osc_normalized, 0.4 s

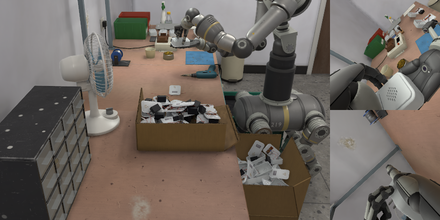R 602 -32 983, 52 20 83, 82 18 -55, 24, tips 47 87 62, 22 119 83, 3 129 86, -15 122 81, -34 103 72. L 611 -9 954, 18 -11 -98, -26 95 -15, 49, tips 13 -6 104, 21 -68 105, 6 -68 105, -8 -36 47, -19 -35 43. Camera 791 1845 1533, -4 -88 -48, -100 5 -1

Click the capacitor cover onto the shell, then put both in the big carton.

[0.000, 0.000, 0.000, 0.000, 0.000, 0.000, 0.41, 0.000, 0.000, 0.000, 0.000, 0.000, 0.000, 0.000, 0.000, 0.000, 0.000, 0.000, 0.000, 0.002, 0.011, -0.004, 0.006, -0.006, -0.013, 0.046, 0.053, 0.000, 0.15, 0.000, 0.000, 0.000, 0.000, 0.000, 0.000, 0.000, 0.000, 0.000, 0.000, 0.000, 0.000, 0.000, 0.000, 0.000]
